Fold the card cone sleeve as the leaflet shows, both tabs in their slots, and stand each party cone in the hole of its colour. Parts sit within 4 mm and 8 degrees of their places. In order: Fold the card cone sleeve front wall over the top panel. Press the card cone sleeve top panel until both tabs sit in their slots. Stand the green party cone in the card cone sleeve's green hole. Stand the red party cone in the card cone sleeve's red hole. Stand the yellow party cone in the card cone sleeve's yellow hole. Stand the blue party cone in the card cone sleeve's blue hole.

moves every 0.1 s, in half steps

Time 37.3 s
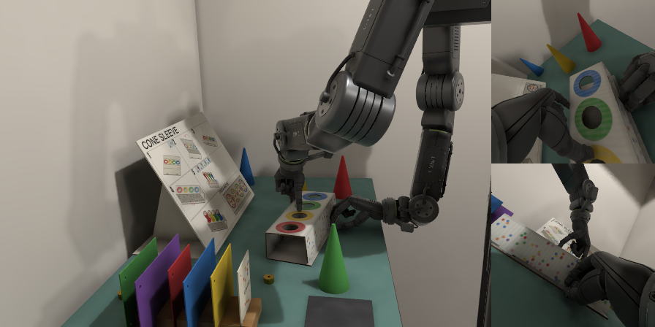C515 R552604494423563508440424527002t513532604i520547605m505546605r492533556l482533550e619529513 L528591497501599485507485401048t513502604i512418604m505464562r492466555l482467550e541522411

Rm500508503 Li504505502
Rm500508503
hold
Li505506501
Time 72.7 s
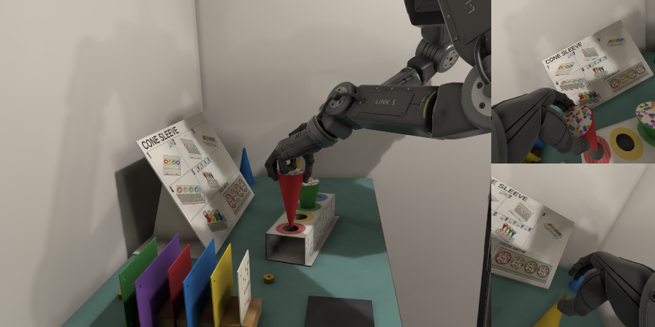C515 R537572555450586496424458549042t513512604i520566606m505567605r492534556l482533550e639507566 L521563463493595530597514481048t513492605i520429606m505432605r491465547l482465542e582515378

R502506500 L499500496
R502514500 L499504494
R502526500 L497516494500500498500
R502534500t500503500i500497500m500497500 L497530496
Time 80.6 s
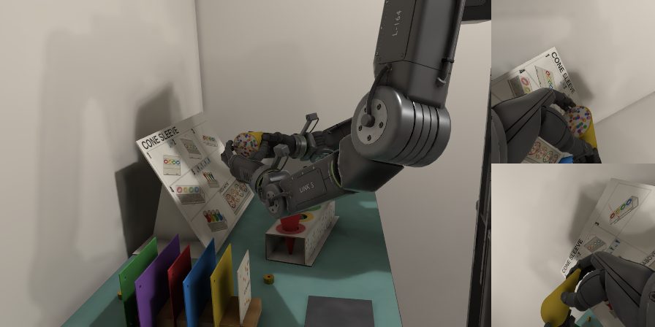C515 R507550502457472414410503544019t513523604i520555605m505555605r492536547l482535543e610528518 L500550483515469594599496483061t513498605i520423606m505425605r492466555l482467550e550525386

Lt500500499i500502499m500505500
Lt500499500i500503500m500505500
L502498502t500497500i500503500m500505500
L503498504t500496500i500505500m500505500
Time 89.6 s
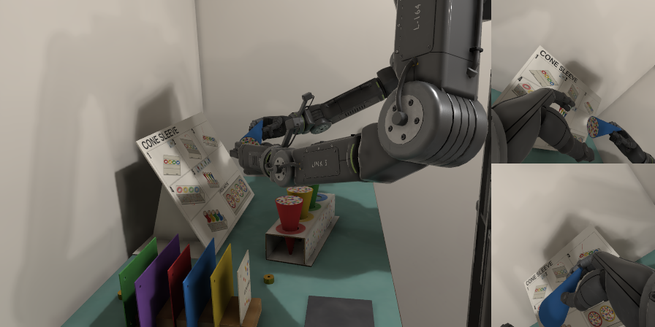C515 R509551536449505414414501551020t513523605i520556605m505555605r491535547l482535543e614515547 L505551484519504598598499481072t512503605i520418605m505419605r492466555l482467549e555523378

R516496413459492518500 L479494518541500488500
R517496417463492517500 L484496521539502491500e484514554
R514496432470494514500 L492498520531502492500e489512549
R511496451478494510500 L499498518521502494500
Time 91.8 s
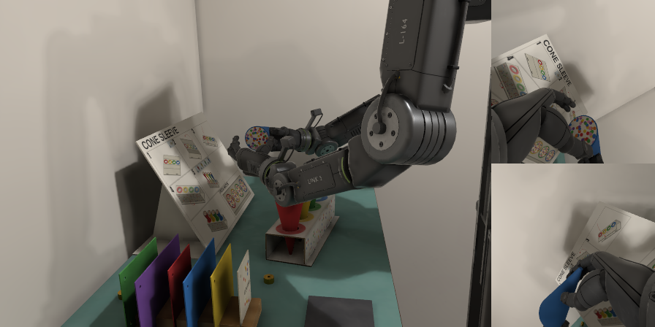C515 R512549518456473414411503545020t513523605i520556605m505555605r491535547l482535543e613522534 L504550494513472595599496486066t512500605i520421606m505420605r492466555l482467549e555528394

L522500539502488500500t500501500i500500499r500500501
L513500528502492500500t500499500i501500500m500501500
L507498515t500495500i500503500m500504500r500500499
Lt500498499i500506500m500505500r500499500
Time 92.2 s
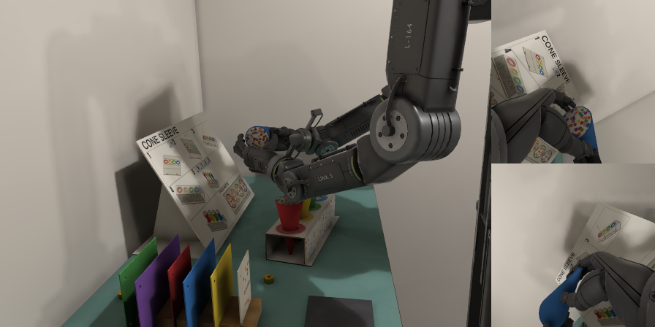C515 R512550518456473414411503545020t513523605i520556605m505555605r491535547l482535543e613522534 L506550499508471595599496490061t512497605i520423605m505423605r492466555l482467549e560529400

L502498500t500498500i500505500r500499500
L502498500t500497500i500505500m500505500r500500501
L502500502t500495500i500505500m500505500
L502500502t500497500i500505500m500505500
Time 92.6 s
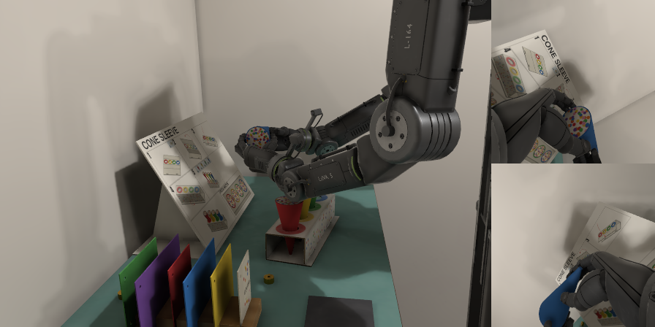C515 R512549518456473414411503545020t513523605i520556605m505556605r491535547l482535543e613522534 L506550499508471595599496491052t512494605i520429605m505429605r492466556l482467549e560529401

L502500502t500501500i500501500m500505500
Rt500509498i500496499m499496499r500501500 Lt500499500i500501500m500501500
Rt500503500i500499500m500499500 L502498500t500493500i500502500m500501500r500500499
R502498502t500499500i500501500m500501500r500499500 Lt501487499i499505500m500503499r500500497l501500498
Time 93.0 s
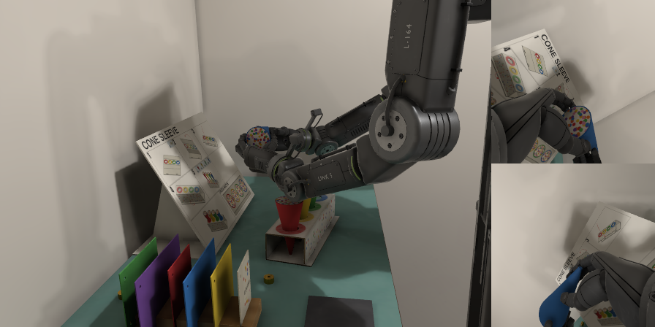C515 R512549518456473414411503545021t513522605i520556606m505556605r491536547l482535543e613522534 L507550500508471595599496490050t513493605i520429605m505431605r492466555l482467549e560529401

R505498513502500500500t500499500r500499500 L508496499494502503500t501487499i499506500m500505499
R510498531506500497500t500498500i500502500m500502500 L512496500487504507500t501487499i499508500m500506499
R514498554513502495500t500498500i500503500m500503500 L520494498478506512500t500488499m500507499r500500498l501500498
R520498574519502492500t500494500i500506500m500506500r500500501l500500501 L526490499470508516500r500500498
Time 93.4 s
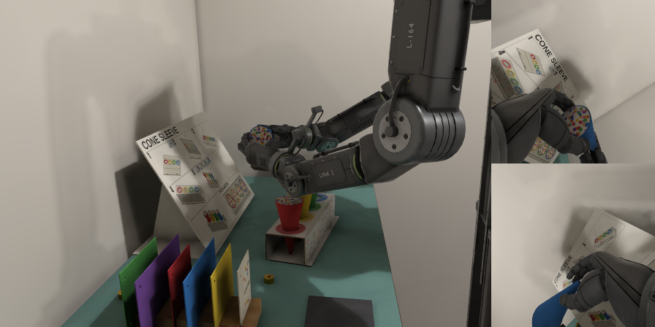C515 R514550525455478413411503545027t513519605i520559606m505559605r491535547l482535543e614521538 L509549500512481597599500488048t512492605i520431605m505431605r492466552l483467547e561529399

R521500581524504489500t500490499i500508500m500509500 L531488500467510518500r500500498l500500498
R521504581530506486500t500492500i500507500m500507500r500499505l500499503 L533488500465512519500
R521508579534508485500t500496500r500499504l501498505 L533490500465512521500r500500498l500500498
R519510578534508483500e522468539 L533488500465512521500
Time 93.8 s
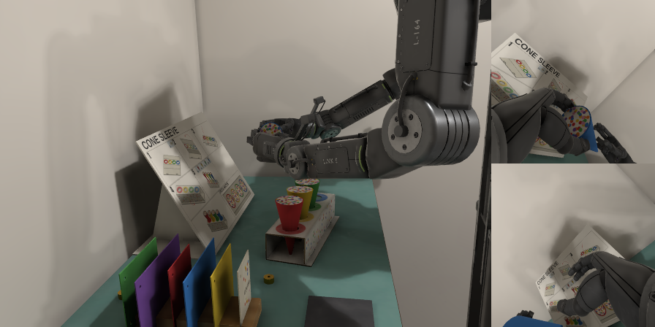C515 R517551540451499413413502549042t513511605i520566605m505566605r491534551l482533547e617514547 L515548501519504598598508480048t512492605i520431606m505432605r492466550l482467545e562528391

R520510576534508483500r500501503l500500503 L533488500465510519500
R520510572535510483500t500499500i500502500m500502500r500501503l500500501 L533488502463510519500t501487499r500499498l500499499
R518508562535510483500t500493500i500507500m500508500l500500501 L535488504463512519500
R513508548535510483500t500488500i500513500m500513500l500500501 L535488504463512521500
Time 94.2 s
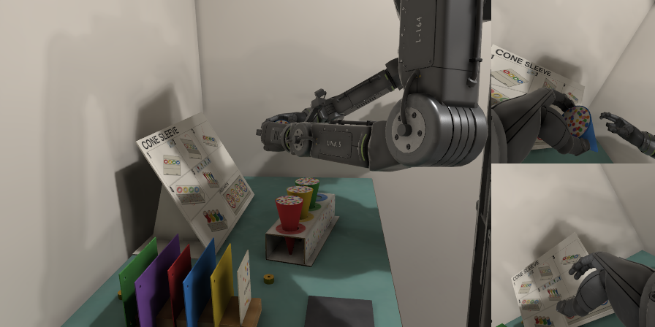C515 R520554553447523418416500554050t513508605i520571606m505571605r492535554l482533549e621508554 L521547501524530593595514471048t512492605i520431606m505432605r492466548l482466544e561527387

R510506531535508483500t500487500i500513500m500513500r500499501 L536488507465512521500
R505506515536508485500 L536488509465512521500r500499499l500499499
R503504507536506485500l501500501 L537490515465512519500
R503504504535508483500 L538490517465510519500
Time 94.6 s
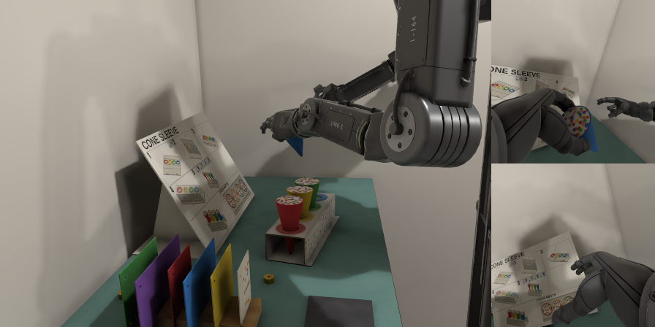C515 R521556557447545428418496558072t513497605i520581606m505581605r492534555l482533550e625502558 L527546503525553581590519461048t512492605i520431606m505432605r492465548l482465543e559527386

R503504504535508483500 L540490519465510519500e480502522
R503506504535508483500 L540490519463512519500e479502528
R502506502535506483500 L540488519463512519500e478504537
R502506502535506483500 L540490519463512519500e486506543
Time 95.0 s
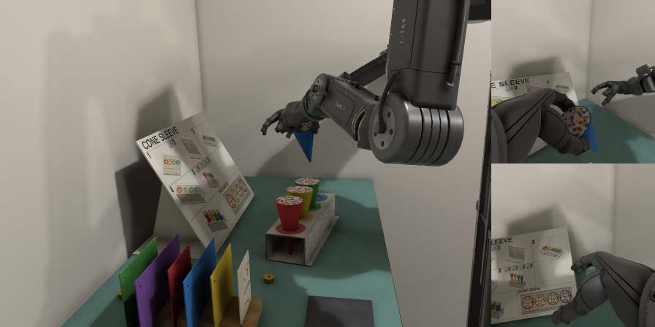C515 R521559559450566443420492560072t513497605i520581606m505582605r492534555l482533550e625495563 L535545507522573565585519450048t512492605i520431606m505432605r492465547l482465543e556527391

R502506502535506483500 L540494519463510519500e489506549
R503504504536508485500 L538500519465512521500
R503504504536508485500 L529524515463512521500
R503506504535508483500 L520548510463512519500
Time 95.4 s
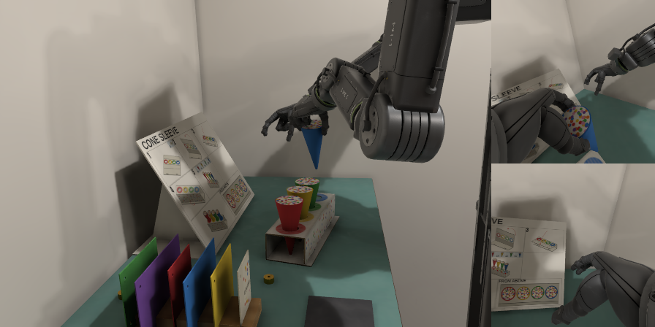C515 R522560560455581462422486561072t513497605i520581606m505582605r492534555l482533550e621487570 L540548510515588545578517441048t512492605i520431606m505432605r492465547l482465543e555528400

R503508504535508483500 L511570506466510517500
R503508504534506483500 L507574503472508515500
R502504502526504487500 L504560499481506510500
R502502500517502491500 L504538497
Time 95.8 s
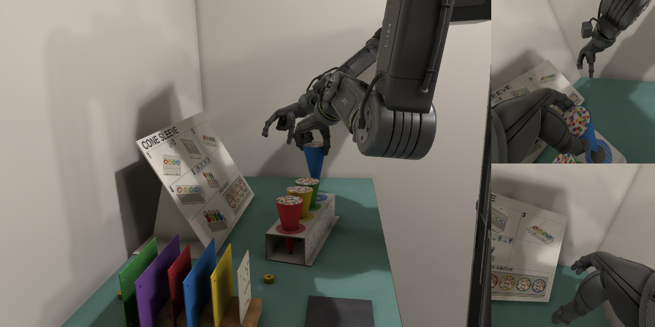C515 R522562562462590480423481561072t513497605i520581606m505582605r492534555l482533550e617485573 L541561510509595530574514434048t512492605i520431606m505432605r492465547l482465543e555528405

R502500498509502494500 L502520498496500503500
R502500498507502497500
L502502498500500500500
hold
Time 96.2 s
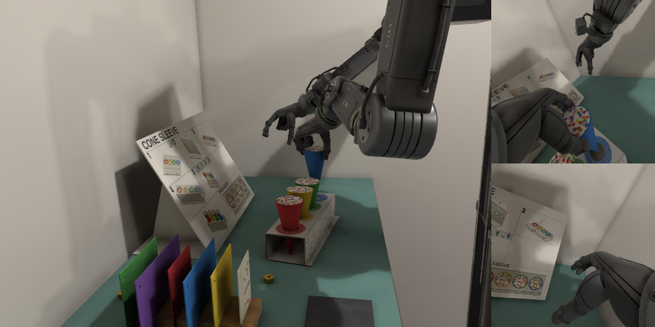C515 R522562562464592484423481561072t513497605i520581606m505582605r492534555l482533550e616485573 L541563510509595529574513434048t512492605i520431606m505432605r492465547l482465543e555529406

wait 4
R501498496
hold
hold
hold
L502500498
L502504498498500502500
L504516499
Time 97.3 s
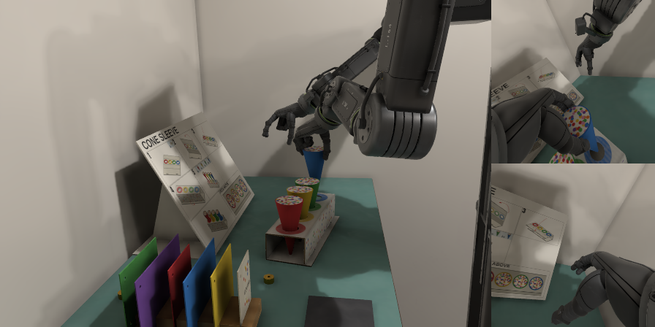C515 R522562562464592484423481561072t513497605i520581606m505582605r492534555l482533550e616485573 L541563510509595529574513434048t512492605i520431606m505432605r492465547l482465543e555529406

L504530499496500503500e499500506
L502548500e501500504
L500558498e503500504
L501556496e507500503
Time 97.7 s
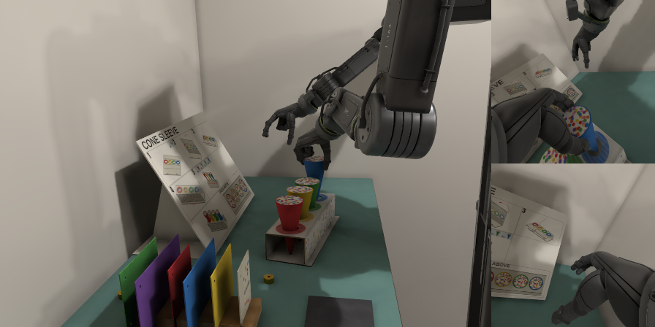C515 R522562562464592484423481561072t513497605i520581606m505582605r492534555l482533550e616485573 L541571510508596527574513434048t512492605i520431606m505432605r492465547l482465543e555529407

L501544496e505500503
L502530498
L502518498t501490499i500505499m500504499
Lt500497500i500502500m500501500
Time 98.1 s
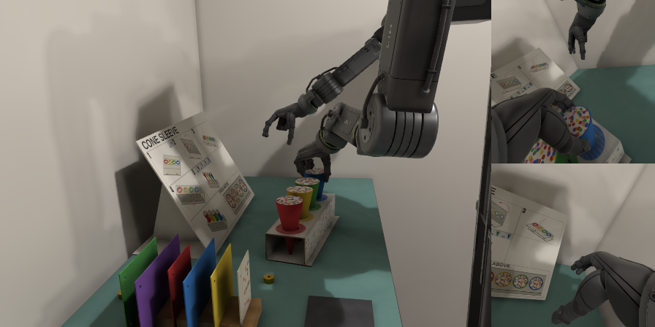C515 R522562562464592484423481561072t513497605i520581606m505582605r492534555l482533550e616485573 L542577510508596527574513434048t512492605i520431605m505432605r492465547l482465543e556529407

Lt500501500i500499500m500499500
Lt500501500i500498500
Lt500501500i500498500m500498500
Lt500502500i500497500m500497500
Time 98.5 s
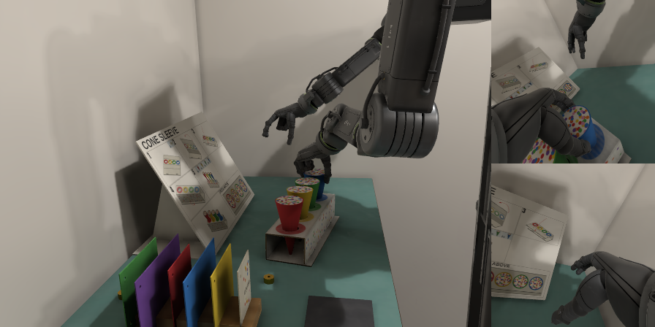C515 R522562562464592484423481561072t513497605i520581606m505582605r492534555l482533550e616485573 L542578510508596527574513434052t512494604i520429605m505430605r492465547l482465543e556529407

Lt500505500i500494500m500493500r500500501l500500501
Lt500510500i500490500m500489500r500500503l501502502
Lt500507500r500501503l500501504
Lr500501506l500501503
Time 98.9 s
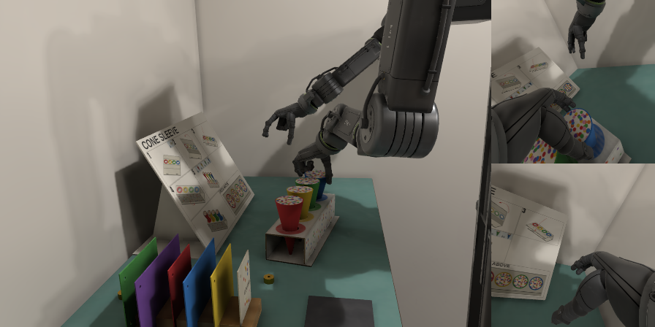C515 R522562562464592484423481561072t513497605i520581606m505582605r492534555l482533550e616485573 L542578510508596527574513434070t512503605i520420606m505420605r492465550l482467545e556529407

hold
Ll500500503
hold
Lr500500501
